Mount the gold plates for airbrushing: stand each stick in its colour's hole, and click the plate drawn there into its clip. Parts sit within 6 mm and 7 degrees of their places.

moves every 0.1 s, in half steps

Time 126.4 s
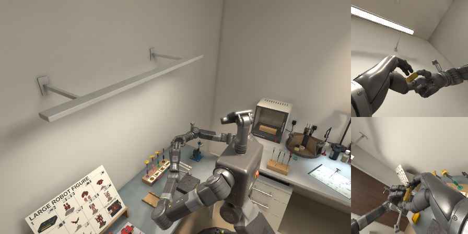C529 R506725555489500401401502511043t515519624i523576625m506578625r490542558l478541553e612739595 L505725552507500600500600500026t516473624i523432625m506433625r490458557l478459552e485745429

Lt499502500m501498501r500501504l501501504
Lr500501506l501501506
Lr500501505
Lt500501500r500501505l500501504
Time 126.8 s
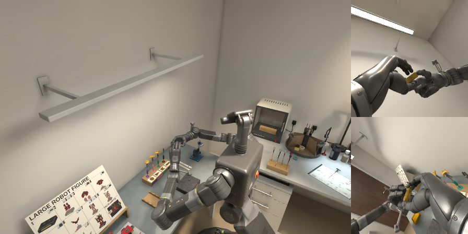C529 R506725555489500401401502511043t515519624i523576625m506578625r490542558l478541553e612739595 L505725552507500600500600500028t515475624i523431625m507431626r490460564l479461558e485745429

Lr500500502l500500502
L501498496r500500501
L501498480
L498498461
L496498445
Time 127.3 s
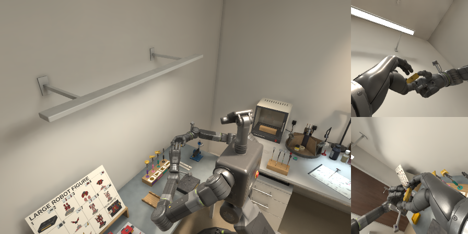C529 R506725556489500401401502511043t515519624i523576625m506578625r490542558l478541553e612739595 L505725549507500600500600500029t515475624i523431625m507431626r490460566l478461559e485745426

L496500443499500496500t500497500i500502500m500503500
L492508456498498488500i500501500m500502499e506496458
L487516476497494477500t501492498i500503499m500504498r500500498l501500498e514510476
L483524493497492467500t500499500i500501500m500501500r500500501l501500500
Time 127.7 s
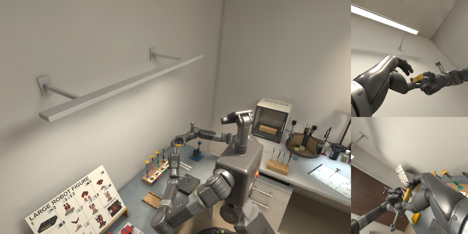C529 R506725555489500401401502511043t515519624i523576625m506578625r490542558l478541553e612739595 L503727541506501600508600499023t515472624i523433625m507434625r490460565l479461559e486744418

R500498500502500500500 L481528503496492461500t500497499i500502500m500502500r500500499l500500499
R499500504508500499500 L481528507496492461500t500495499i500503500m500503500r500500497l500500498
R497502508514498500500 L481528507496492461500t500501500i500499500m499500500r500500501l500500501
R494504515524496501500 L479528507494490461500t500504501i500499500
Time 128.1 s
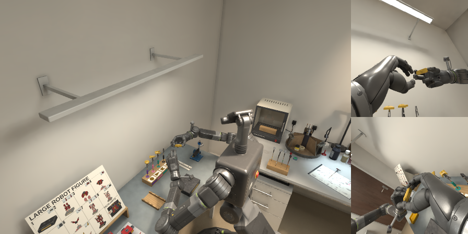C529 R506725556489505401401501511043t515519624i523576625m506578625r490542558l478541553e612738596 L499733542501503600534594497017t516467623i523435625m506436625r490460564l479461558e492751418

R491508519532496503500 L479530507494490459500m500498501r500500502l500500502e525528506
R491508523536494503500 L479528507494490459500
R490510525540494504500 L479528507496492459500
R488510525540494504500 L481528505496492461500
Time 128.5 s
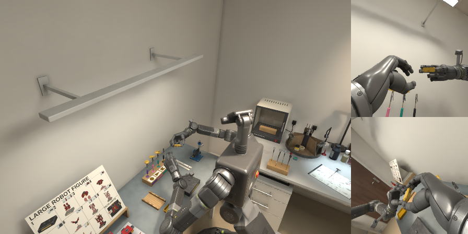C529 R504728561493527404400497507043t515519624i523576625m506578625r490542558l478541553e608733599 L494739544496508600559580496023t515472624i523434625m506434626r490460566l479461560e496756419

R489510523540494504500 L479530505494490461500
R489510523540494502500e478464513 L479528505494490461500
R489510523542494504500e480464513 L479526507496492461500
R489510523542494504500 L479526507496492459500
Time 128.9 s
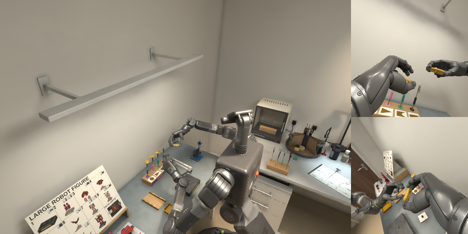C529 R501732567496552415400494501043t515519624i523576625m506578625r490542558l478541553e603726601 L490745545494513599579561497023t515472624i523434625m506434626r490460566l479461560e500760421

R491512521540494502500 L479528507494490459500
R491510521540494502500 L479528505494490461500
R489512521540494504500 L479528505494492461500
R489512521540492504500 L479528507494492461500
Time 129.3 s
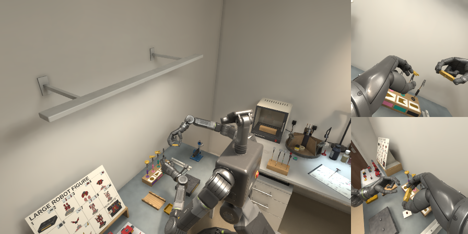C529 R499736572498574432400493495043t515519624i523576625m506578625r490542558l478541553e600721602 L486752547492519598593537500023t515472624i523434625m506434626r490460566l479461560e502762424

R489512519540492504500 L479526507496490461500e495498520
R489512519542494502500 L479526507496490461500e493496519
R491512519542494504500 L478528509494492461500e495498520
R491512519542494504500 L481534519494494469500e502502529
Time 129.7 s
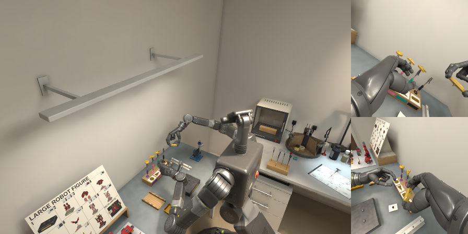C529 R497739577499589455401493488043t515519624i523576625m506578625r490542558l478541553e597717603 L481758549492525597599511505023t515472624i523434625m506434626r490460566l479461560e501761428

R491514519540494504500 L487542532497496477500e507506537
R489514519540494504500 L492546541498496488500
R489514521540494504500 L496544544
R483514518538494503500 L497536538
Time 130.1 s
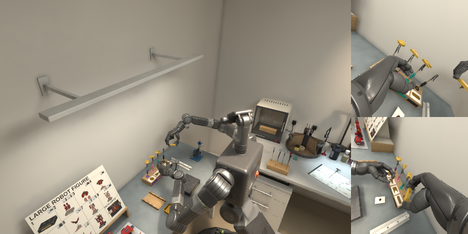C529 R495743583498598481402495483043t515519624i523576625m506578625r490542558l478541553e595714603 L479767557493527596600500508023t515472624i523434625m506434626r490460566l479461560e503763436

R473514516534494503500 L498526530
R454512511526496502500 L500514516
R438512507514498500500 L499504506
R431508500 L500500500
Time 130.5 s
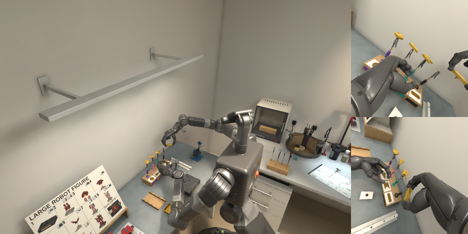C529 R487746587498600498402497479043t515519624i523576625m506578625r490542558l478541553e587713601 L479771561493528596600500508023t515472624i523434625m506434626r490460566l479461560e505764440

R436510499502500500500
R456514500
R478518499
R494514499
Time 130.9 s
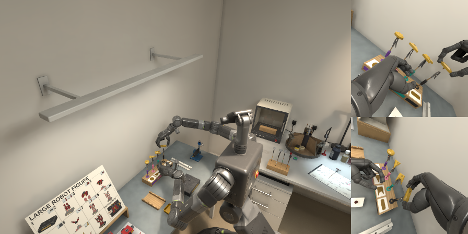C529 R477749587498600499402498479043t515519624i523576625m506578625r490542558l478541553e578714597 L478771561493528596600500508023t515472624i523434625m506434626r490460566l479461560e505764440

hold
R500500498
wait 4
R501496496
hold
hold
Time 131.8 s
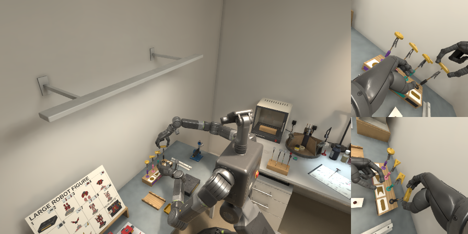C529 R477750587498600499402497479043t515519624i523576625m506578625r490542558l478541553e578714597 L479771561493528596600500508023t515472624i523434625m506434626r490460566l479461560e505764440

R502500502
R503502507
R505506507
R504506503
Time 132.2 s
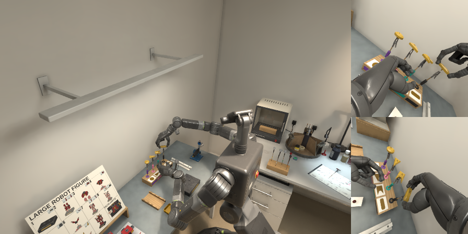C529 R477751588498600499402497479043t515519624i523576625m506578625r490542558l478541553e578715597 L479771561493528596600500508023t515472624i523434625m506434626r490460566l479461560e505764440

R502508500
R500508498
R500508498
R500506498
